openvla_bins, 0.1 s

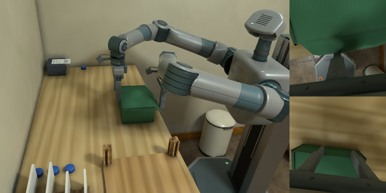R -141 -14 1228, -7 84 53, -19 -53 82, 84. L 88 49 1255, -7 86 51, -18 -51 84, 0. Base. Camera 711, 7 -86 -51

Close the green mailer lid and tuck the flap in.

128 128 128 128 128 128 168 124 127 126 128 128 128 0 128 128 128
